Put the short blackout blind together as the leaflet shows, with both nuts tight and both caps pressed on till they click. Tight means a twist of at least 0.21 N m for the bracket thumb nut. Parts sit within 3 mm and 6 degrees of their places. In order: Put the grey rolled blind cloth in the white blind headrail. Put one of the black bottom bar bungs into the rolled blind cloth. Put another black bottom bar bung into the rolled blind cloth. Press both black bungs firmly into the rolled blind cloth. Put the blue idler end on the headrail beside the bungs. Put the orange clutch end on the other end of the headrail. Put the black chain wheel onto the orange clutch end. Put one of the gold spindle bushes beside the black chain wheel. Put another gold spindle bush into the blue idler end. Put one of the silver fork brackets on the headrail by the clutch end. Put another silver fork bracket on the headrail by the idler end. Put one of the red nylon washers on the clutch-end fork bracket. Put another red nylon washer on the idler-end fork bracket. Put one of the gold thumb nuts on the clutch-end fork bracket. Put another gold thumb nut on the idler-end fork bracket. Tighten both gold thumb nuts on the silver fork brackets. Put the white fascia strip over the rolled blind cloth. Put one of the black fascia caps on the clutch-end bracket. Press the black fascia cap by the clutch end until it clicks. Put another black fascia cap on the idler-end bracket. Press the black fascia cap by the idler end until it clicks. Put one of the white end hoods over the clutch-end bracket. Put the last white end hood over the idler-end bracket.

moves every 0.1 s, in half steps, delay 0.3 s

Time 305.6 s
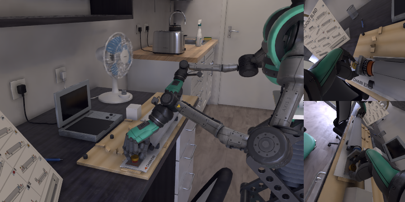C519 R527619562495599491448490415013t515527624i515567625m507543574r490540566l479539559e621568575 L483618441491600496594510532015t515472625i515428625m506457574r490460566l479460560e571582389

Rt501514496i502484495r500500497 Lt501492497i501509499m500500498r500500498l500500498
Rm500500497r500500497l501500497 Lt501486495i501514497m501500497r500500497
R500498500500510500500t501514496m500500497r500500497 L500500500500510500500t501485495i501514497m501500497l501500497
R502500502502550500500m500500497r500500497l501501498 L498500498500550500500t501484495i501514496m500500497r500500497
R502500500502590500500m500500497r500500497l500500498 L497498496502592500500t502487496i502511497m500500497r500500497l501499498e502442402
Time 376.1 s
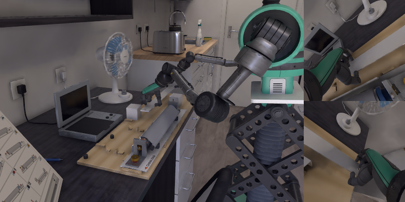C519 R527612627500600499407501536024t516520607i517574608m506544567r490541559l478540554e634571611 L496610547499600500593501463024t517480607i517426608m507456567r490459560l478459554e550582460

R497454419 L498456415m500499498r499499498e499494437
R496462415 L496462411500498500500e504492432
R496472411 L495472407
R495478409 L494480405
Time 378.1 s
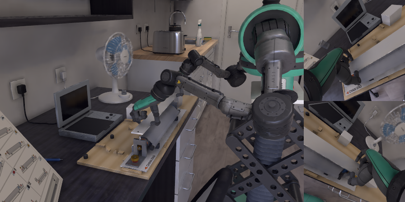C519 R522602548501600498406501534024t517520607i516573608m506544563r490543557l478542551e609585589 L491603468500600500593501464025t517480607i516426608m507455563r489457557l478458551e573565399

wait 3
R502502502 L502502498
R502506500
R502510500 L503506495
R500512500 L505508495
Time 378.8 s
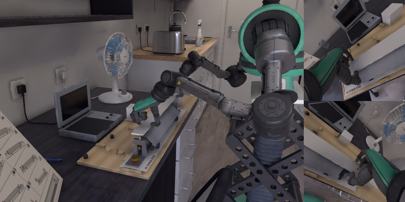C519 R522602549501600498406501534024t517520607i516573608m506544563r490543557l478542551e610585588 L491603468500600500593500464025t517480607i516426608m507455563r489457557l478458551e574565399

R500514500 L505510497
R502514500 L502512498
R502516500 L500514500
R500516500 L502518500
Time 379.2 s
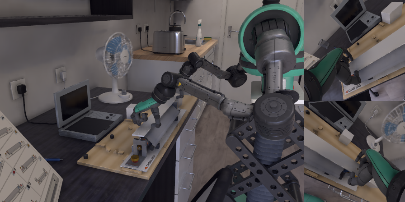C519 R522604548501600498406502534024t517520607i516573608m506544563r490543557l478542551e610585588 L492604468500600500593500464025t517480607i516426608m507455563r489457557l478458551e575565399

R498514500 L502520498
R498510498 L500518498
R498506498
L498508498
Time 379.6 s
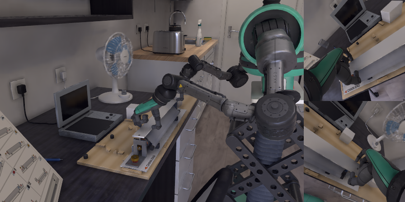C519 R522608548501600498406501535024t517520607i516573608m506544563r490543557l478542551e612586588 L492606468499600500593501464025t517480606i516426608m507455563r489457557l478458551e575566399

hold
hold
hold
R500500498 L498498498
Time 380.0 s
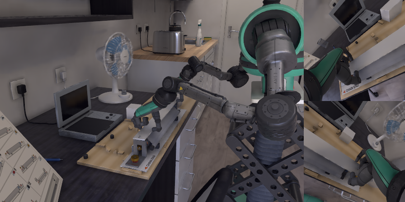C519 R522608548500600498406501535024t517520607i516573608m506544563r490543557l478542551e612586588 L492608468499600500593501465025t517480606i516426607m507455563r489457557l478458551e576566399

R500494500 L498492498
R500484500 L498484498
R500476500 L500476498
R500476500 L500474498
R500484500t501509498i501494498m500501500r500501499 L500482500t500492498i501505499e492490493
R498494500t501506499i501496499 L498492500t501496500i501503500
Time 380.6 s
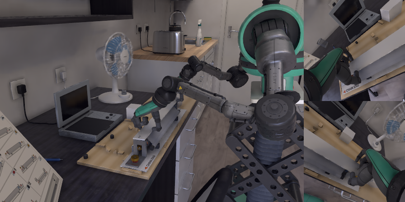C519 R522608548501600498406502534024t517520607i516573608m506544563r490543557l478542551e612586588 L492607468500600500593500465025t517480607i516426608m507455563r489457557l478458551e576566399

R498498500t500495502i500501502m500499508r500498507l501498506 Lt500505503i499499503m500502511r501502510l501503508
Rt500498502i500498503m500498511r500497510l501497508 Lt501501502i500502503
Rt500501501i500498502 Lt500498501i500503502
Ri500496500 Lt500496500i500505500
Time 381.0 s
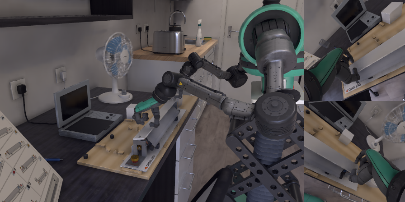C519 R522604548501600498406501534009t517530604i518563605m506545563r490543556l478542551e611586588 L492604467500600500594500465010t517470604i518436605m507455563r489457557l478458551e575564398

Rt500505500i500495500l500500501 Lt500496500i500505500
Rt500504500i500495500 Lt500496500i500505500
Ri500495500 Li501505500
Rt500503500i500495500 Lt500497500i501505500
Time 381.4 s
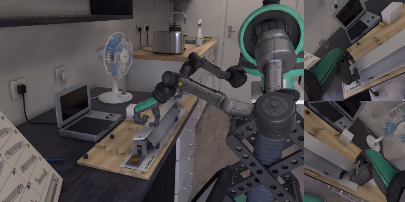C519 R522604548501600498406501534007t517530606i518561608m506543574r490540566l479539559e610586588 L492604467500600500594500465007t517470606i518439608m507457574r490459566l479461559e574564398

Rt500503500i500495500 Lt500497500i501505500
Rt500503500i500495500 Lt500497500i500504500
Rt500503500i500497499 Lt500497500
Rt500499500i499506500 Lt500501500i499493500
